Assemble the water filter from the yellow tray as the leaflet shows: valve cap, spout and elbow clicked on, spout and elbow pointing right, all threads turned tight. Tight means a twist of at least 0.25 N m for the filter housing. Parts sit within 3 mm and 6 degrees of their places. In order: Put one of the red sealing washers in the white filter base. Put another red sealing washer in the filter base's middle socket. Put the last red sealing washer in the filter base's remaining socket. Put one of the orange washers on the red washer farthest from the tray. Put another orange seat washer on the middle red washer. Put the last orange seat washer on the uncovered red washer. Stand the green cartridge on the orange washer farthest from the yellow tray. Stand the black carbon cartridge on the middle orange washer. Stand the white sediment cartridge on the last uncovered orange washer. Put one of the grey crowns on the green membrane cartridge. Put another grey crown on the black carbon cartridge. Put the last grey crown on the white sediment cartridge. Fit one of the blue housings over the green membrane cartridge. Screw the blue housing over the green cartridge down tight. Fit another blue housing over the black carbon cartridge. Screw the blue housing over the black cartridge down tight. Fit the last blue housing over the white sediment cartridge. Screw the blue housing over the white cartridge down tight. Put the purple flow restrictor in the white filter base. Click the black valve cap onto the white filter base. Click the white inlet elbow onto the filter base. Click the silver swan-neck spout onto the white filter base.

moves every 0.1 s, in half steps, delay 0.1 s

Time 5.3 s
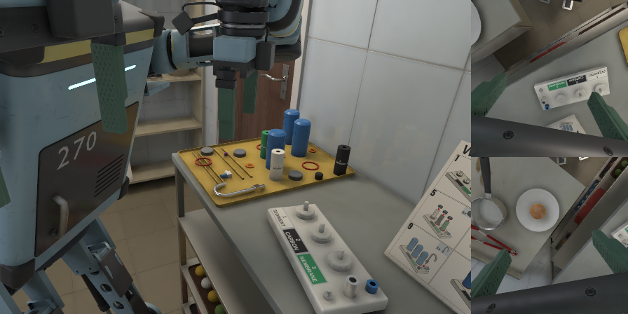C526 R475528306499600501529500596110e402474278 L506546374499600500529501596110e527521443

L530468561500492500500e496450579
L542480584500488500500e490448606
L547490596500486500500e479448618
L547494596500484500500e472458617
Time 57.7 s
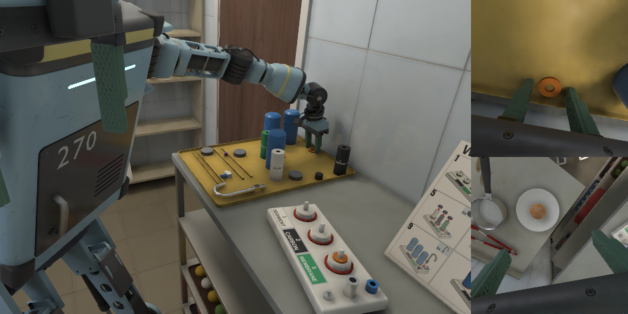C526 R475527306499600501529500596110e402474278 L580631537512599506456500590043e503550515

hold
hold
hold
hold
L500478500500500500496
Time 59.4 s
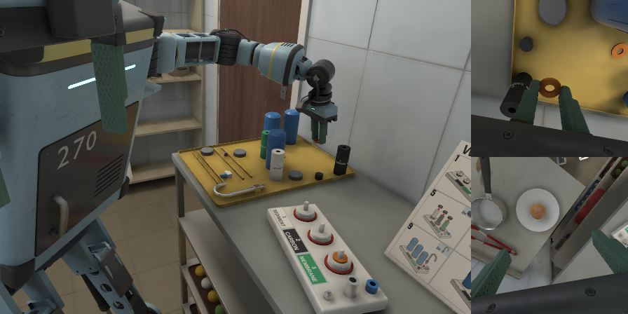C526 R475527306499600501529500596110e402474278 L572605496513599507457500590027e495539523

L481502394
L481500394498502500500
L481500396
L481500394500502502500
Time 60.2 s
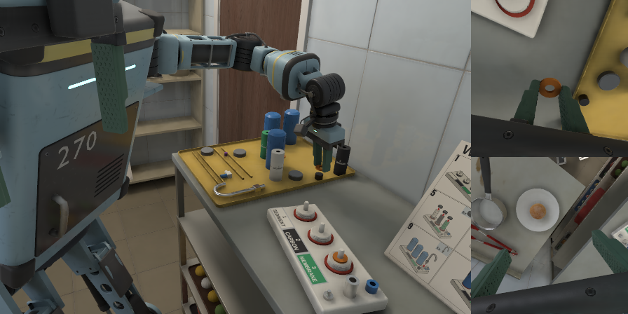C526 R475527306499600501529500596110e402474278 L564605449513599506459500591027e511540507

L479502394500502500500
L481500394
L481502394
L482512398498502500500
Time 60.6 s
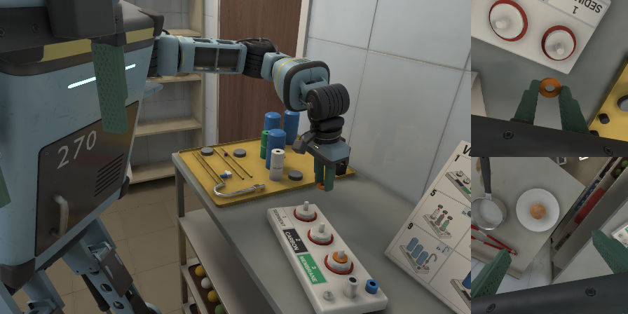C526 R475527306499600501529500596110e402474278 L560605425513599506460500592027e521541492

L484522409
L489530436
L495532466
L497522487
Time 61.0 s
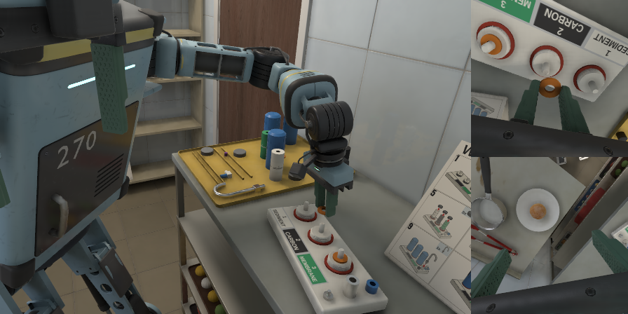C526 R475528306499600501529500596110e402474278 L557609406513599505461500592027e526545476

hold
L500500500
hold
L502502500
L500508500
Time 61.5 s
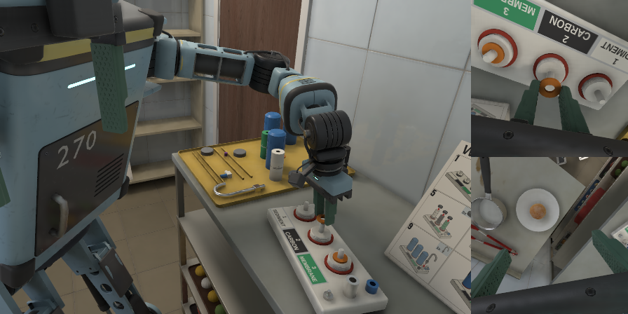C526 R475527306499600501529500596110e402474278 L556612405513599505461501592027e526546475

L500516500
L500518500
L500516500
L498516500
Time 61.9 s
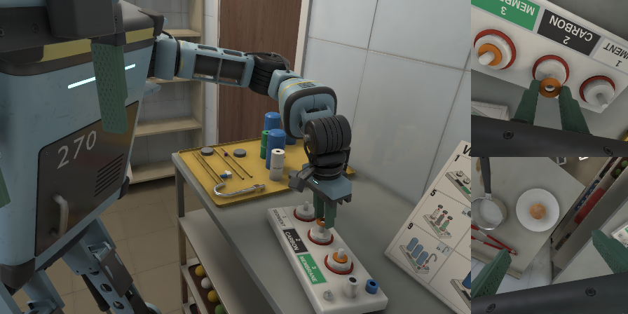C526 R475527306499600501529500596110e402474278 L557615405513599505461501592027e526548475

L500520500e501502494
L500522500
L500518498
L500512500
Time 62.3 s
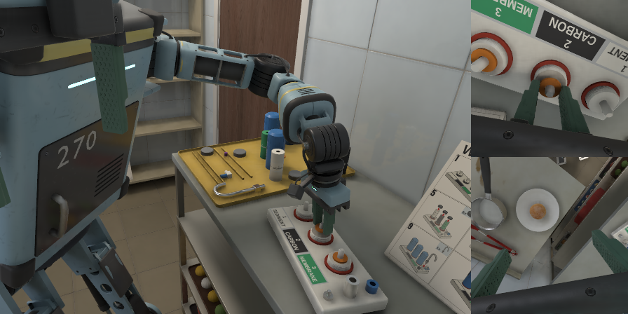C526 R475527306499600501529500596110e402474278 L556619405513599505461501592027e526549474

hold
hold
L500502500502500500512
hold
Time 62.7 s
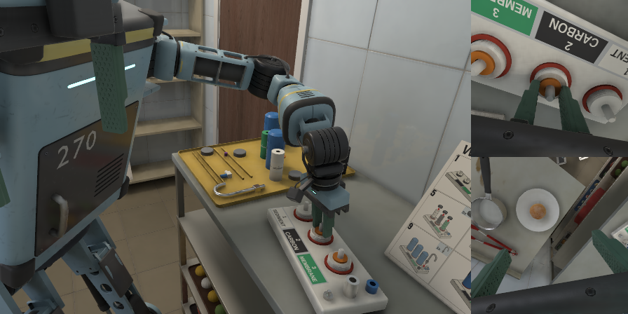C526 R475527306499600501529500596110e402474278 L556621404513599505461500592027e526549474

L500502500500500500500
hold
hold
hold
L500476502
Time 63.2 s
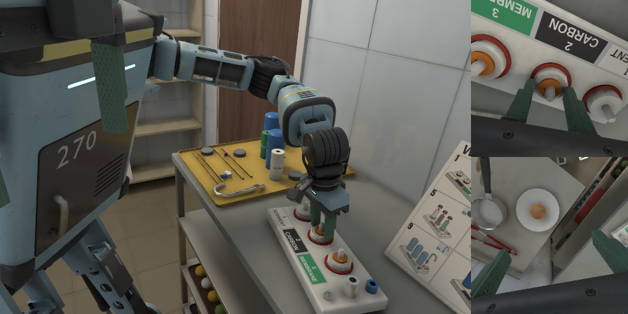C526 R475527306499600501529500596110e402474278 L556621404513599506461500592039e526549473

L501450506500500500505
L500426520
L496418538500500502500
L496418560497498504500
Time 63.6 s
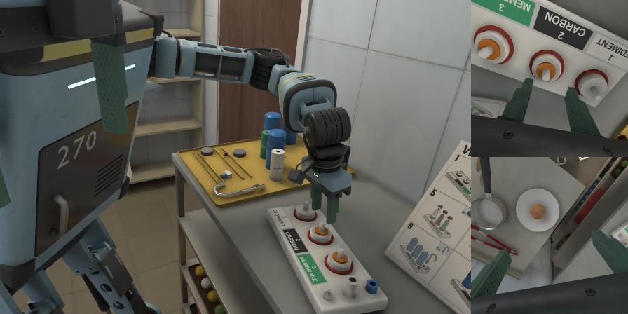C526 R475527306499600501529499596110e402474278 L556609408513599505461500592044e526545476

L494432578496498507500
L495450593498500510500
L493462601498500510500
L490472604496498509500
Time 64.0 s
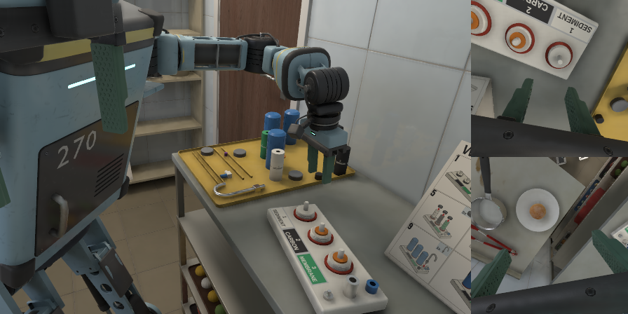C526 R475527306499600501529499596110e402474278 L555595426508600503460500592044e521538493

L492478607496498511500
L492486609495498513500
L492492607495498513500
L492496607495498513500
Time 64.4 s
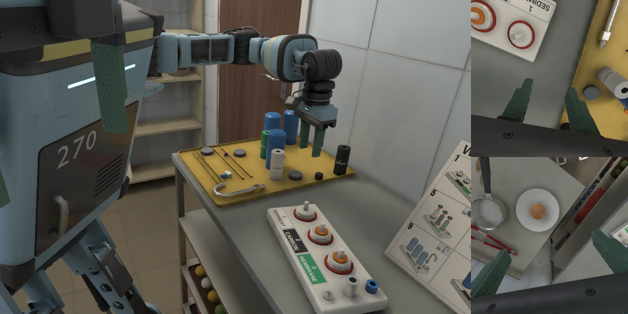C526 R475527306499600501529499596110e402474278 L553591449500600499459500591044e509536510

L492498609495498513500
L492498609495498513500
L492500609495498513500
L492500609496500511500
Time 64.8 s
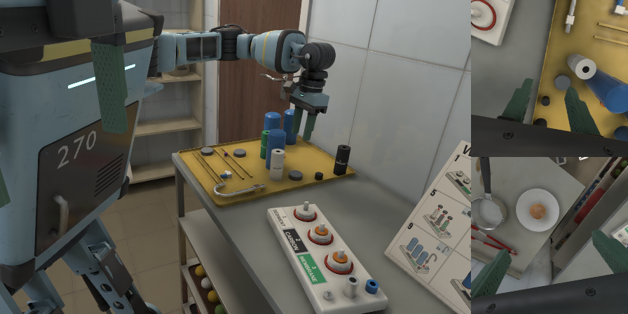C526 R475527306499600501529499596110e402474278 L551590473490599495458500591044e497536522

L492502609496500511500
L492508607496498511500
L492516607496498511500
L493530601496498509500
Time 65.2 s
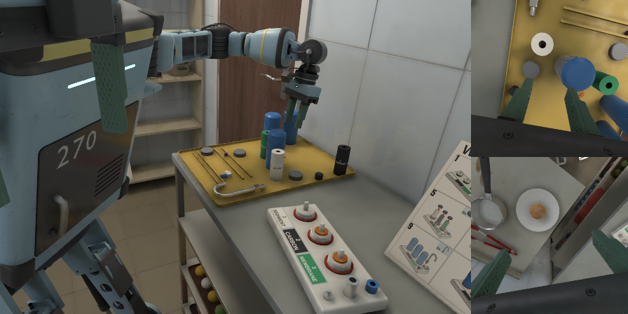C526 R475527306499600501529499596110e402474278 L549591497481598491457500590044e487536528

L493546594498498508500
L493564580499500506500
L496580567499500504500
L498592547
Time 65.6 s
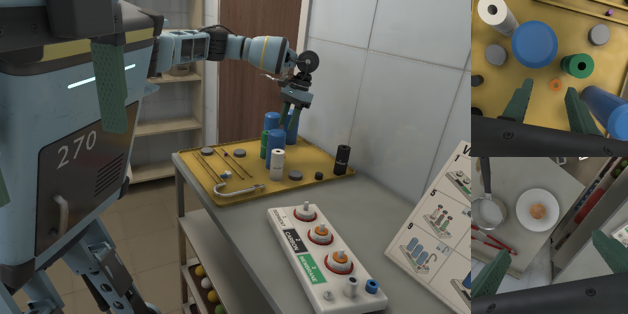C526 R475527306499600501529499596110e402474278 L548603517476596488456500590044e485537530

L500594529e519514490
L499578514
L501554504
L500528500500500500500
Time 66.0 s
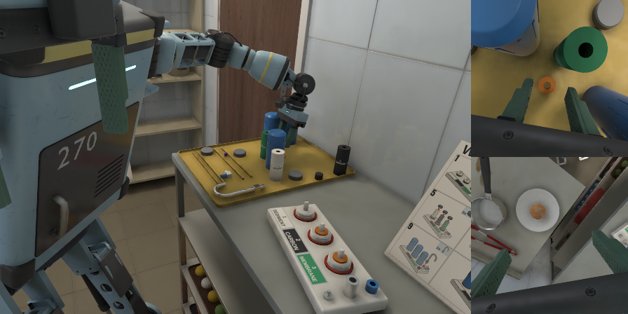C526 R475528306499600501529500596110e402474278 L547621522475596488456500590044e488541528

hold
L500500500
hold
L500504500
L502520498
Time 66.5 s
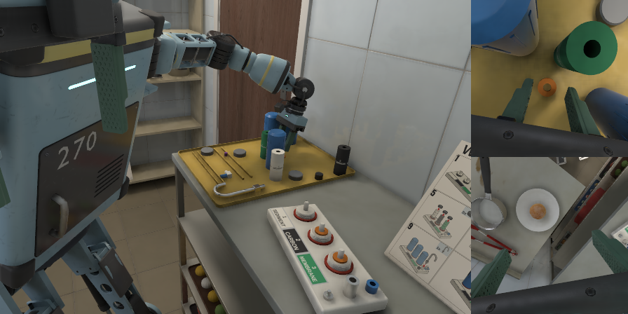C526 R475527306499600501529500596110e402474278 L547623522475596488456500590044e489542527

L502536498
L500536500
L500526500
L498514500
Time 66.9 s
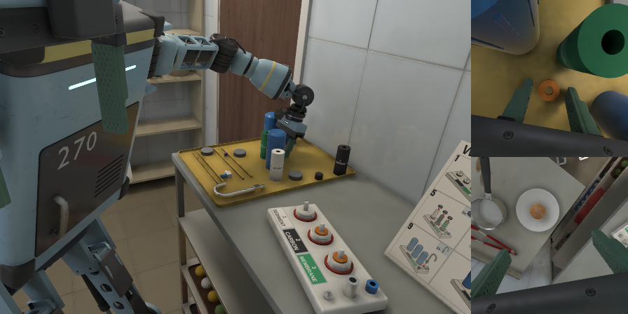C526 R475528306499600501529500596110e402474278 L548630522475596488456500590044e491544526

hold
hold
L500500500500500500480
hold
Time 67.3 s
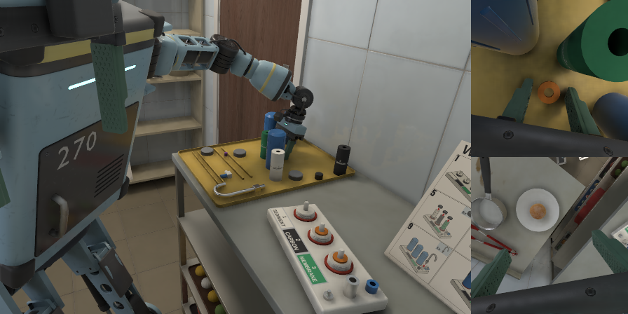C526 R475527306499600501529500596110e402474278 L547631522475596488456500590043e491545525

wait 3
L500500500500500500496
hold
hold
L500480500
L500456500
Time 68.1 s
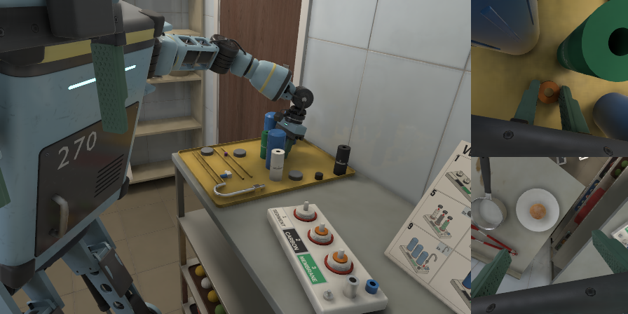C526 R475527306499600501529500596110e402474278 L547631522475596488456500590027e491545525

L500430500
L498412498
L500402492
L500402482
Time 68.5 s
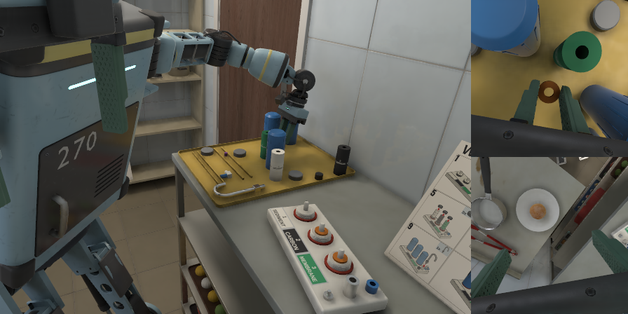C526 R475527306499600501529500596110e402474278 L547614522476596488456500590028e487540528

L500406463
L502420443
L502450421
L502476402500502502500
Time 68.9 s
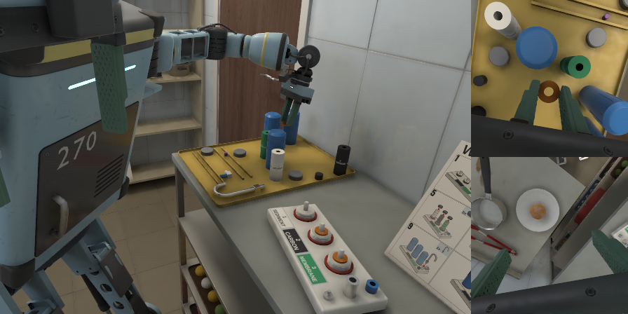C526 R475527306499600501529500596110e402474278 L548595512476596488456500590027e484537530

L503494396e526496485
L504500395500502500500
L504500395
L502500394498502500500
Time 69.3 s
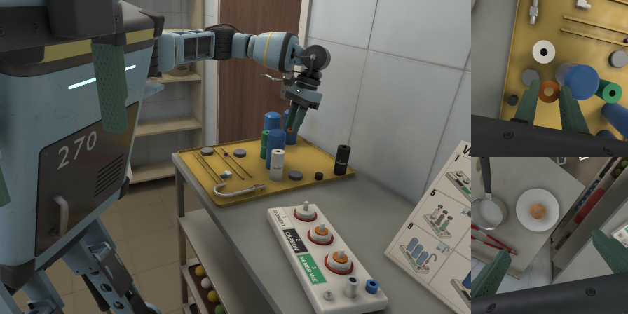C526 R475527306499600501529500596110e402474278 L548594489475596489458499591027e490536527

L504500395498502500500
L503500396
L501502396500502500500e547500459
L502502394e549498453
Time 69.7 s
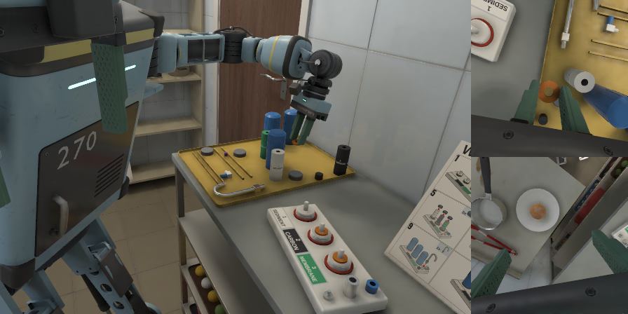C526 R475527306499600501529500596110e402474278 L549594466475596489459500591027e500537520

L504506395498502500500e550502447
L503512396498502500500
L502522400
L502532402
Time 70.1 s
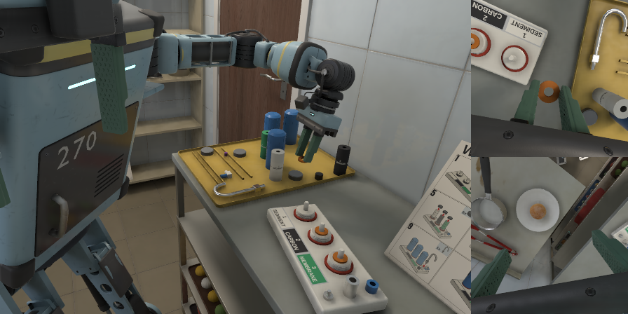C526 R475528306499600501529500596110e402474278 L549596443475596489460500592027e511538508

L503550417500502500500
L503564435
L501560464
L501548486
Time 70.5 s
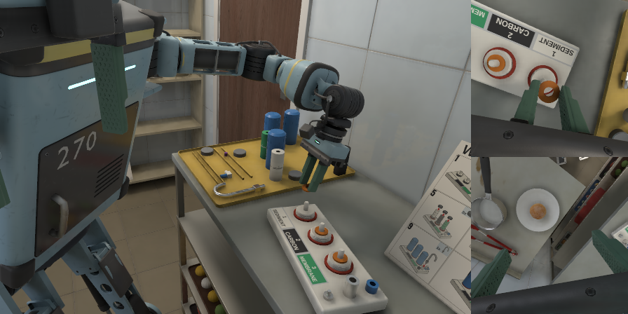C526 R475528306499600501529500596110e402474278 L550607426474596490461499592027e519543495

L498526498
L498508500
hold
hold
L502508502
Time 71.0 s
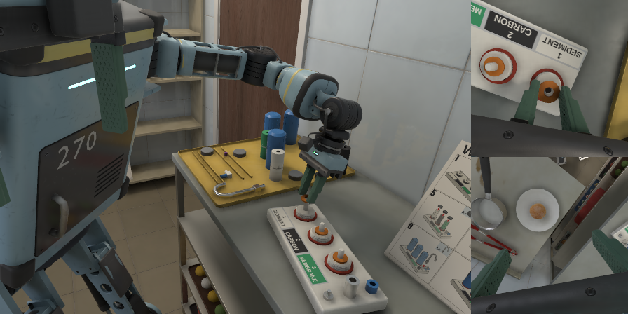C526 R475527306499600501529500596110e402474278 L550612425475596489461500592027e520546493

L502516502498500500500
L502516500
L502512500
L500516500
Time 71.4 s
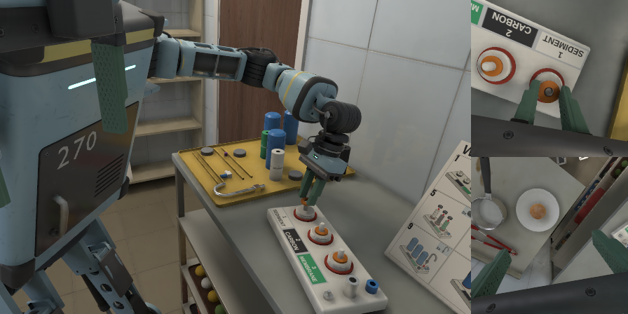C526 R475527306499600501529500596110e402474278 L550614425475596489461501592027e519547493

L500522500
L500522500
L500518500
L500512500
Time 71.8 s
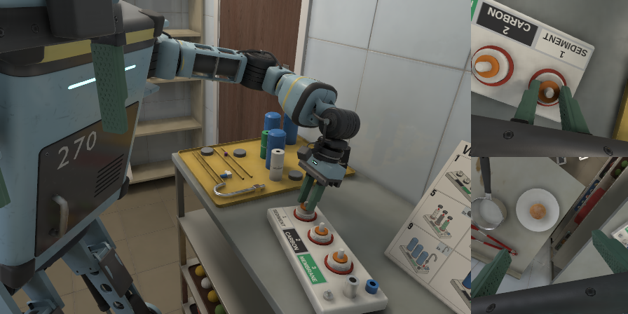C526 R475528306499600501529500596110e402474278 L550619425475596489461501592027e519549492

hold
hold
L500502500500500500512
hold
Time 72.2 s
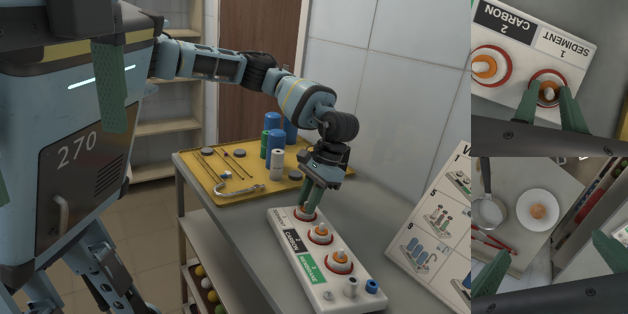C526 R475527306499600501529500596110e402474278 L550620425475596489461501592027e519550492

hold
hold
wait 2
L500476500e502482502
L499450504500500500519
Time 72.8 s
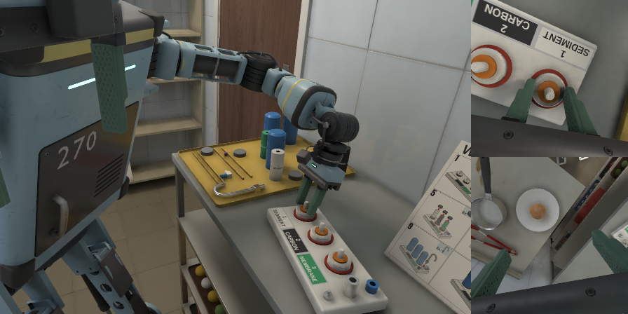C526 R475527306499600501529500596110e402474278 L550620425475596489461501592039e519550492

L496426520500498500500
L492418537500494498500
L490420559503490496500
L486434579503486496500
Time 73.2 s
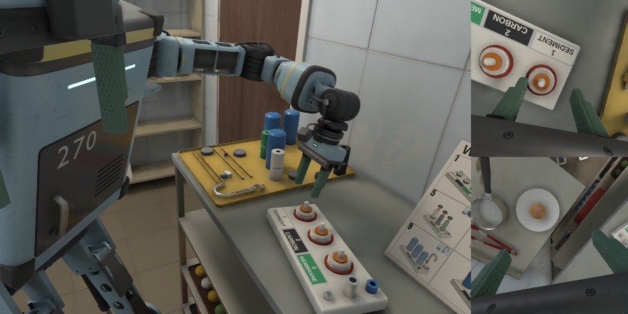C526 R475528306499600501529499596110e402474278 L549606429476596488459501591058e517543498

L485452593503482496500
L485466601503478495500
L484478605506476493500
L482484605508474491500
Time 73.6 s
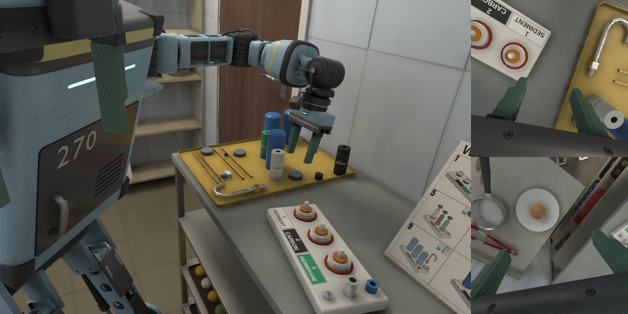C526 R475528306499600501529499596110e402474278 L546594449482597488447501585058e506538514

L482490607508472491500
L483496609508470493500
L481500608508470493500
L484500607508470493500
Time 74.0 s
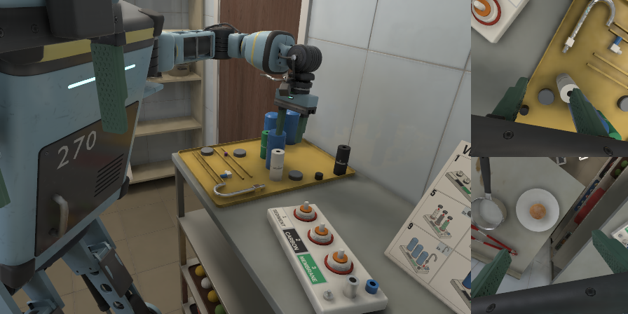C526 R475527306499600501529499596110e402474278 L542592473490599490430500571058e488536528

L484500607509472494500
L481502608509474494500
L480506606509476496500e433498525
L482510607509478496500e439500518
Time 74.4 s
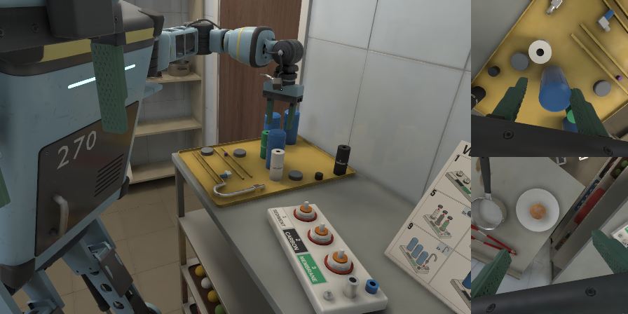C526 R475527306499600501529499596110e402474278 L538592496497600495416501555058e471534536

L483526599507482497500e450500512
L484540585504486499500e461500508
L489548553504492499500
L497542522502496498500
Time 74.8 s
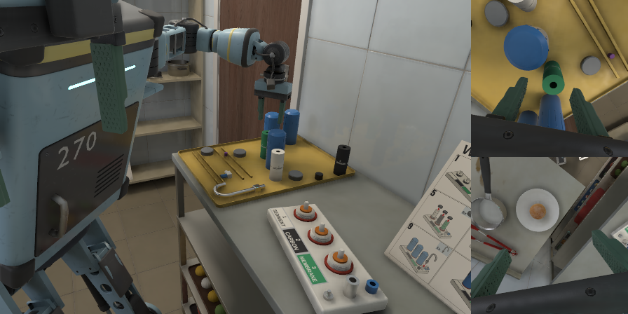C526 R475528306499600501529499596110e402474278 L534597518499600499409500542058e460534538

L501526506
L500508500
hold
hold
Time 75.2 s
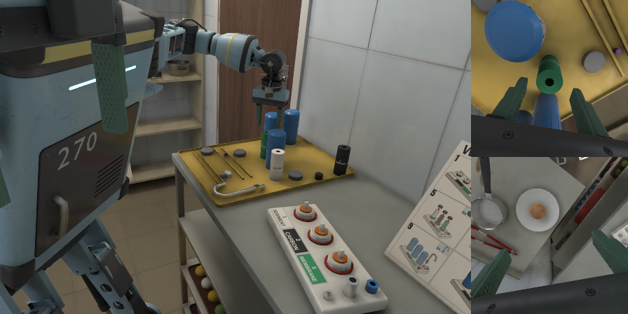C526 R475527306499600501529499596110e402474278 L534603521500600500409500541058e460534538

L502520500
L502542500
L502550500
L500546500
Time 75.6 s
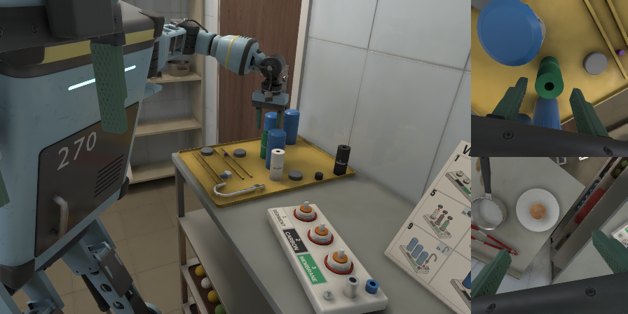C526 R475527306499600501529500596110e402474278 L534608521500600500409500541058e461534538

L500536500
L500526500
L500512500
L500504500
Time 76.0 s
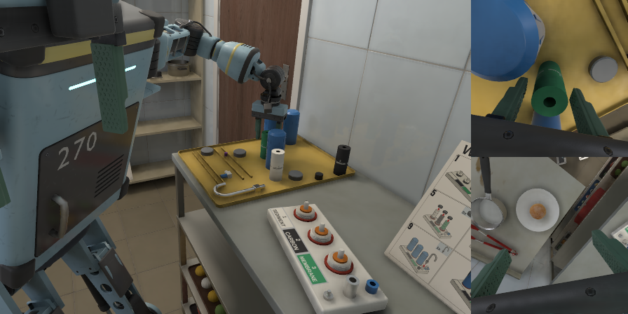C526 R475527306499600501529500596110e402474278 L534616521500600500409500541058e463535538

hold
L500500500500500500473
hold
hold
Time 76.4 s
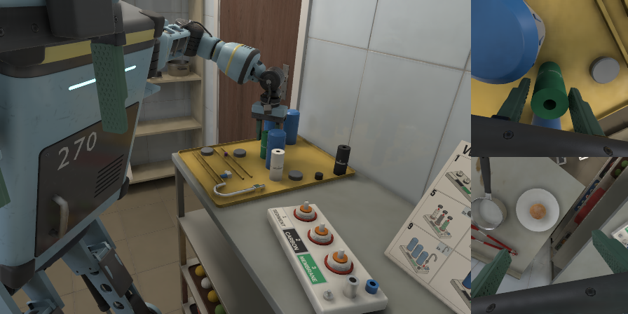C526 R475527306499600501529500596110e402474278 L534617521500600500409500541044e463535538

hold
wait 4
L500478500
L500454500
L500430500
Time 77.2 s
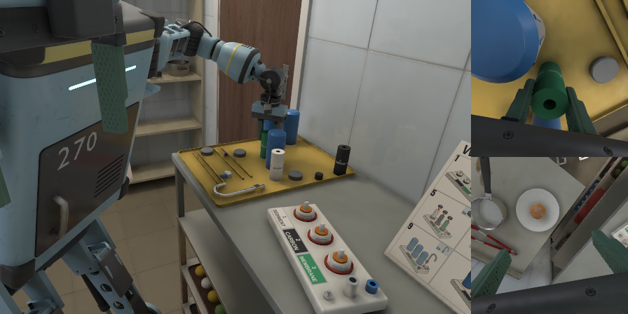C526 R475528306499600501529500596110e402474278 L534615521500600500409500541039e463534538

L500412500e481502504
L498402498
L501398496
L504404480
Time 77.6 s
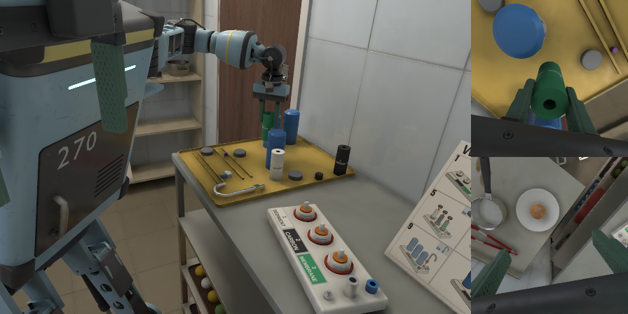C526 R475527306499600501529500596110e402474278 L534596521501600500409501541039e459534539

L509414457
L513446429
L517480408
L521496398500502502500
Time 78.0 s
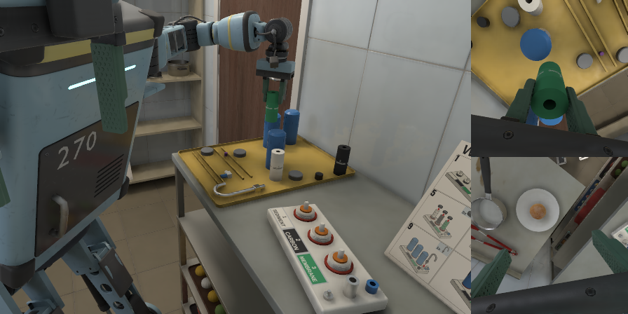C526 R475527306499600501529500596110e402474278 L536579512500600500409500541039e463533538

L522500396
L520500396
L519500398
L520500396498502498500e571496466
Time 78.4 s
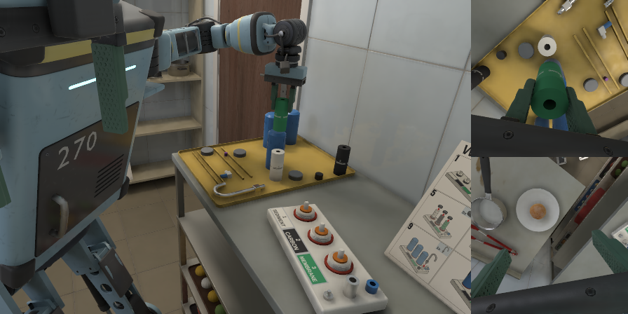C526 R475527306499600501529500596110e402474278 L540578489499600501409499541039e478534533

L522500396
L522498396
L520500396500502500500
L520500396
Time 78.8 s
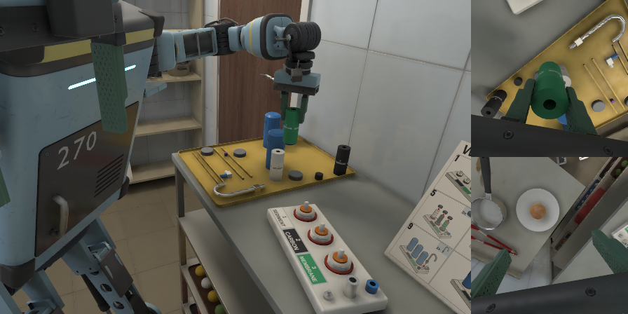C526 R475527306499600501529500596110e402474278 L545578466500600500409500542039e494533524

L519500398
L520500396
L520500396500502500500
L519500398e556492420
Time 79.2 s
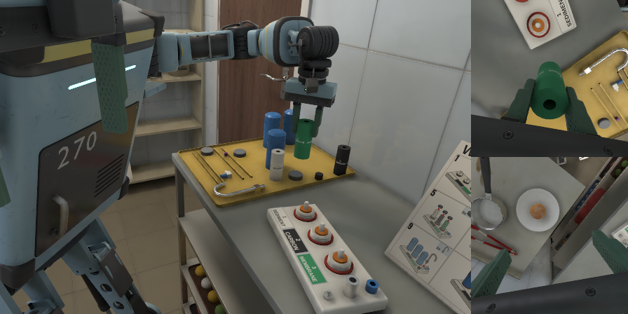C526 R475527306499600501529500596110e402474278 L549578443500600500410500543039e510533509

L520498396
L520498396
L519502398498502498500
L519506398
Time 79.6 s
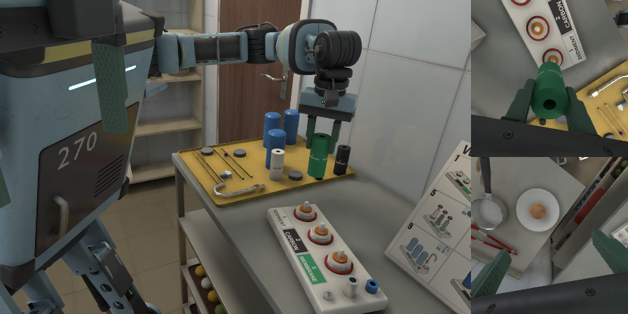C526 R475527306499600501529500596110e402474278 L554578420499600501410499544039e522532490

L519512398
L519522400
L518534404500502500500
L517550418
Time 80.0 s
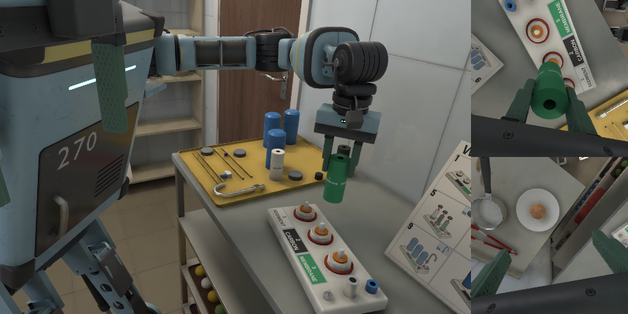C526 R475527306499600501529500596110e402474278 L558581398500600500410500544039e528533469

L513562437
L507560465
L504550489
L502528498
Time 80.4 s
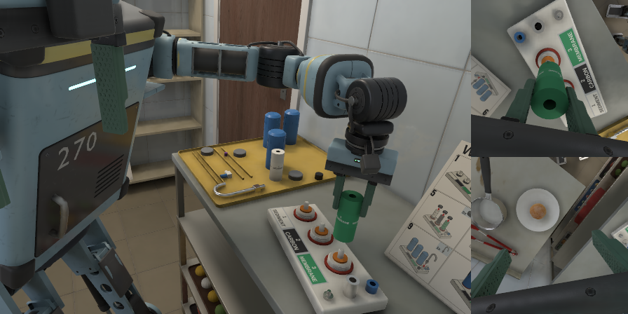C526 R475528306499600501529500596110e402474278 L561593383500600501411499545039e529539454

L500508500
hold
hold
L500510502
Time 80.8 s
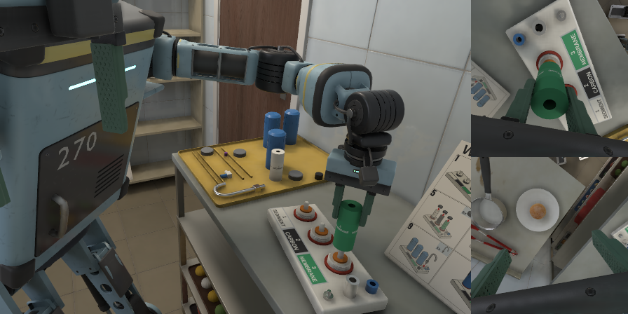C526 R475527306499600501529500596110e402474278 L561597383500600500411500545039e529541453

L502518502
L502518502
L500514500
L500514500
